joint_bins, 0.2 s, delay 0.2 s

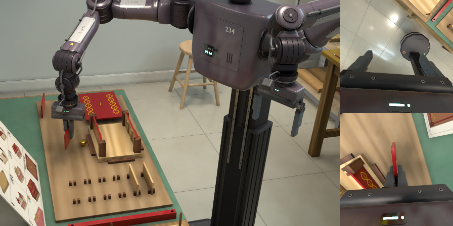R joints 86 58 -109 86 -67 -1 -101, 489 -364 108, 0 0 -100, 63 -78 0, 5. L joints 7 136 5 122 -72 45 129, 361 363 425, 0 0 -100, 0 -100 0, 110. Torso joints 839. Base. Camera 1466 938 1103, -67 -57 -48, -67 74 6

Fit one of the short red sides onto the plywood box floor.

124 132 134 164 121 115 230 0 128 128 128 128 128 127 128 255 129 128 128 128
